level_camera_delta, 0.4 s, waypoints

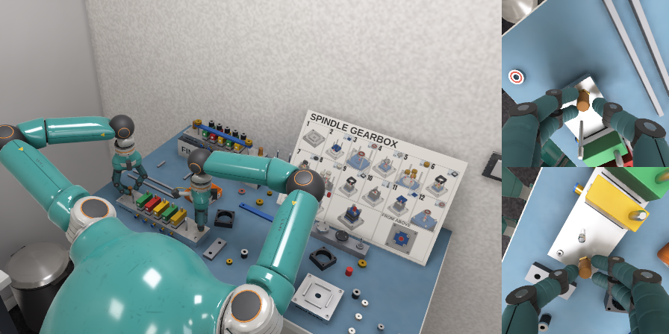R -87 957 933, 0 100 0, -8 0 100, 14, tips 0 -16 145, 12 15 146, -12 15 147. L -328 958 1079, 1 100 0, 92 -1 40, 15, tips 0 17 145, 12 -16 147, -12 -15 146. Base. Camera 1014, 4 62 79, 100 -7 0

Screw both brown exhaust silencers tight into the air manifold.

R501501500500401500497t500499500i500495500m500495500 L498500501499399501491t500496500i500506499m500504500 B500500500
